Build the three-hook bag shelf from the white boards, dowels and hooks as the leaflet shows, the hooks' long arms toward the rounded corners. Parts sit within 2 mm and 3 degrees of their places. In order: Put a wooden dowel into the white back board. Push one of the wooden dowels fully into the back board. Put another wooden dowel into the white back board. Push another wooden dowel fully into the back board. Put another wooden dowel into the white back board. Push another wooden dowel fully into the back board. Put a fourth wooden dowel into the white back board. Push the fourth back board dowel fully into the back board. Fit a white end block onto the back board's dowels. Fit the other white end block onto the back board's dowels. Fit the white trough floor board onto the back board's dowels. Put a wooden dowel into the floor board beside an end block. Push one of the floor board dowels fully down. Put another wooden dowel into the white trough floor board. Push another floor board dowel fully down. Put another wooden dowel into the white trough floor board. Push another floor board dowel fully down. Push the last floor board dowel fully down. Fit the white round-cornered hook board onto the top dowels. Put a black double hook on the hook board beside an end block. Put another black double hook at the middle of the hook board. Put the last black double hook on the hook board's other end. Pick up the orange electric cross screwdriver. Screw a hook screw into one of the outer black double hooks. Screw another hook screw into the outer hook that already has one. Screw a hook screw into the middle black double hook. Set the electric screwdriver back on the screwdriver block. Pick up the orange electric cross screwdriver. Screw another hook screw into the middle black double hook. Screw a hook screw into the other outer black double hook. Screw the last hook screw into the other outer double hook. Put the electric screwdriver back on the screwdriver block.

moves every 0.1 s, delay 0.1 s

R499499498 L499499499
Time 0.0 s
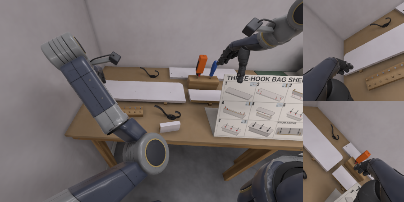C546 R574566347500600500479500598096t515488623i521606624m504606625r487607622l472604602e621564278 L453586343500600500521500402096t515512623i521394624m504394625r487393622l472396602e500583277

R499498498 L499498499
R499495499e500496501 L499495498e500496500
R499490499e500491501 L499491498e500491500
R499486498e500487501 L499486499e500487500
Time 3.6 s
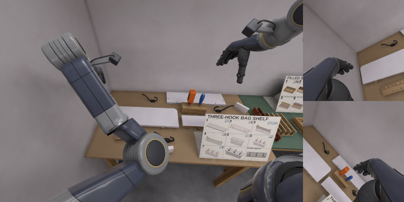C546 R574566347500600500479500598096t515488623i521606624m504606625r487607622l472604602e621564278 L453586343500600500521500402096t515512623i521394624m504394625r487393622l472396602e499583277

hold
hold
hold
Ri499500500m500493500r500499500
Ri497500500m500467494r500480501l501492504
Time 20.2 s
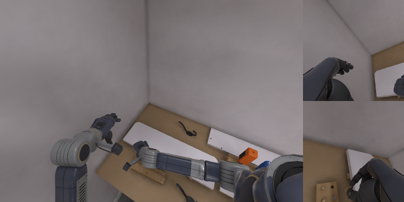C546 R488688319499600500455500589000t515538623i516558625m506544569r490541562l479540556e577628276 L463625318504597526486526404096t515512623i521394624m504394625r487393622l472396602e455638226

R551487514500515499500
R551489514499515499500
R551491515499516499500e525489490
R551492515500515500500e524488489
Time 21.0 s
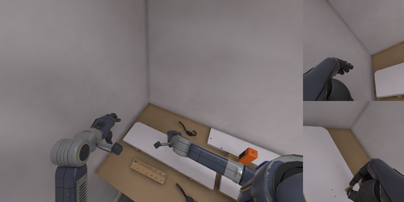C546 R533680333499600500498500600000t515538623i516558625m506544569r490541562l479540556e600619264 L463625318504597526486526404096t515512623i521394624m504394625r487393622l472396602e455638226

R551499515500514500500
R551500514500515499500
R551502514500515499500e508493493
R551506515500514500500e507494496
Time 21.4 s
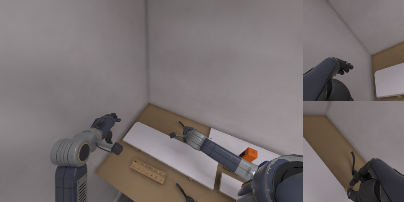C546 R555680340500600500520500598000t515538623i516558625m506544569r490541562l479540556e605615258 L463625318504597526486526404096t515512623i521394624m504394625r487393622l472396602e455638227

R550509515500514500500e503497497
R549513514500515500500e499501499
R548516513501516499500e497503503
R547519513501515499500e496504506
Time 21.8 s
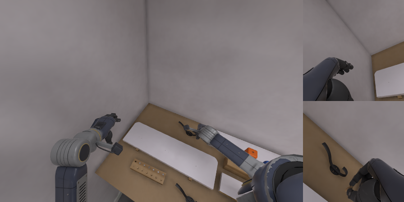C546 R578685347499600499541501591000t515538623i516558625m506544569r490541562l479540556e607614257 L463625318504597526486526404096t515512623i521394624m504394625r487393622l472396602e455638226

R546520513500515500500e495503510
R543519512500514500500e494502513
R539517511501512499500e495501515
R529513508501509499500
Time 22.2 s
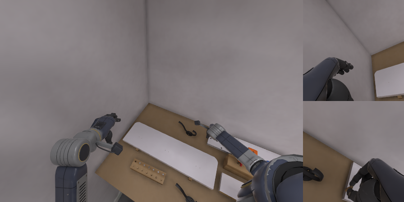C546 R598693353499600499560501580000t515538623i516558625m506544569r490541562l479540556e605615261 L463625318504597526486526404096t515512623i521394624m504394625r487393622l472396602e455638226

R519507504501506499500
R509502501500503499500
R502500499500501500500
R499499499
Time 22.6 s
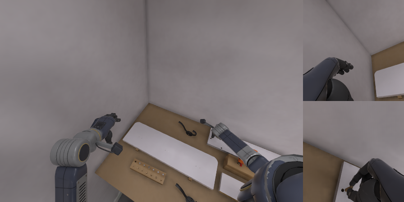C546 R608697356500600500568500574000t515538623i516558625m506544569r490541562l479540556e603615265 L463625318504597526486526404096t515512623i521394624m504394625r487393622l472396602e455638226

hold
hold
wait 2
R498499498
hold
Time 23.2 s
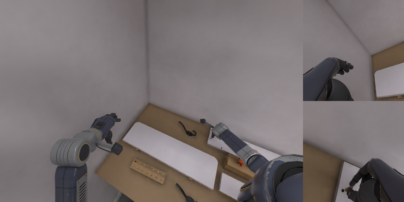C546 R608698356499600500568500573000t515538623i516558625m506544569r490541562l479540556e603615265 L463625318504597526486526404096t515512623i521394624m504394625r487393622l472396602e455638226

hold
hold
R500503500
R500507501
R499507501
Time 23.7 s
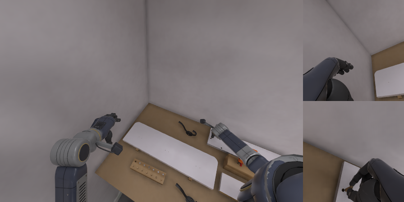C546 R607698356499600500568500573000t515538623i516558625m506544569r490541562l479540556e603615265 L463625318504597526486526404096t515512623i521394624m504394625r487393622l472396602e455638227

R499505500
R500504499
R499504499
hold
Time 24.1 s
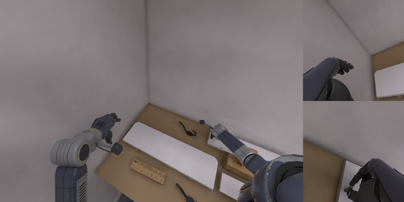C546 R608701357499600500568500574000t515538623i516558625m506544569r490541562l479540556e602616266 L463625318504597526486526404096t515512623i521394624m504394625r487393622l472396602e455638226

hold
R500499499
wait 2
Rt500501500i500499500
Rt500499500i500501500
Rt500498500i500503500
Rt500496500i499504500
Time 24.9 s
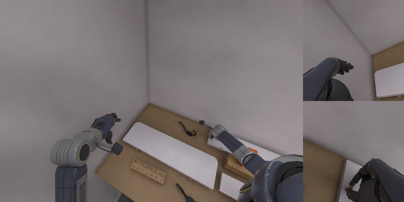C546 R608702357499600500568500573000t515536624i516557625m506544569r490541562l479540556e601616267 L463625318504597526486526404096t515512623i521394624m504394625r487393622l472396602e455638227

Rt500496500i499505500
Rm500500501r500500501l500500501
Rt500497500m500500502r500500502l500500502
Ri500502500m500500502
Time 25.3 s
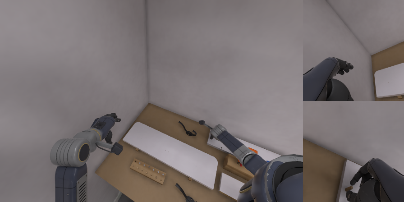C546 R608702357500600500568500573006t515532624i515562625m506544570r490541562l479540556e601616267 L463625318504597526486526404096t515512623i521394624m504394625r487393622l472396602e455638226

Rm500500502r500500502l500500502
Rt501499500m500500502r500500502
Rm500500502
R499497499t500499501m500500502l500499501
R499490499r500499501
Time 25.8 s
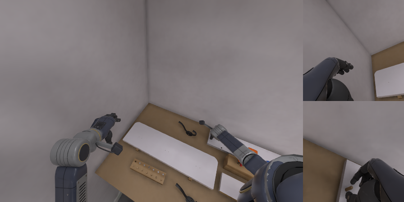C546 R607702357499600500568500573009t515530624i516564625m506544573r490541565l478540559e601616267 L463625318504597526486526404096t515512623i521394624m504394625r487393622l472396602e455638226

R501484500
R505488504e505492505
R508496507
R505503506
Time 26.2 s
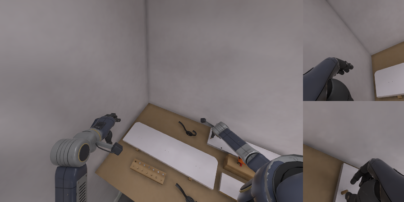C546 R609698359500600500568500573009t515530625i515564625m506544574r490540566l478539559e603615267 L463625318504597526486526404096t515512623i521394624m504394625r487393622l472396602e455638226

R501507502
R499509499
R499510498
R500513497t501500500
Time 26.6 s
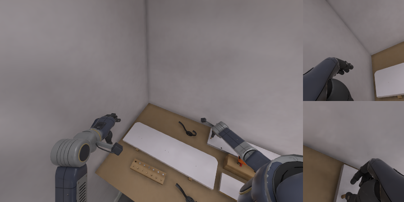C546 R610700360499600500568500574009t514530624i515564625m506544574r490540566l478539559e602614270 L463625318504597526486526404096t515512623i521394624m504394625r487393622l472396602e455638226

R500515498
hold
Rt502498500
R501511498t503497501
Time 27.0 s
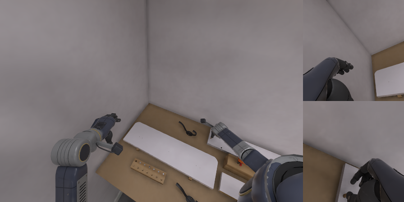C546 R611702361499600500568500574008t513531624i515564625m506544574r490540566l478539559e602615272 L463625318504597526486526404096t515512623i521394624m504394625r487393622l472396602e456638228

hold
R501508498
R501498498t504497502
R500485498e508496492
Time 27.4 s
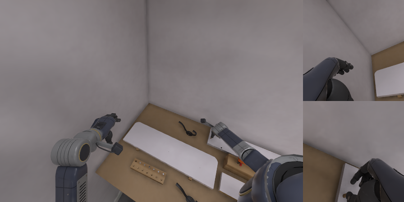C546 R611702361499600500568501573008t515531624i515564625m506544574r490540566l478539559e602615272 L463625318504597526486526404096t515512623i521394624m504394625r487393622l472396602e455638227

R496471498501496499500e514491488
R489463494501492499500t499503500i500499501e516490484
R474471488500489500500t498508498i500496499e511495482
R461484483500486500500t498503499i500499500e505500483
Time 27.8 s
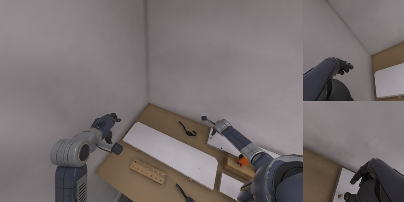C546 R606690358500600500562500579010t517529625i515564626m506544574r490540566l478539559e606612265 L463625318504597526486526404096t515512623i521394624m504394625r487393622l472396602e454638226

R452494482500485500500e501503485
R450498482500486500500e498505488
R450499482500486500500e497506490
R449500481500487500500e496506493
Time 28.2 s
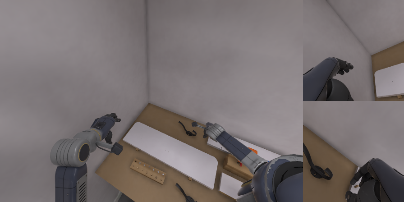C546 R587687351500600501544499590007t515531624i516563625m506544574r490540566l478539559e607613258 L463625318504597526486526404096t515512623i521394624m504394625r487393622l472396602e455638227

R449500480500487500500
R449499480499487500500
R449499481499487500500
R449500481500487501500
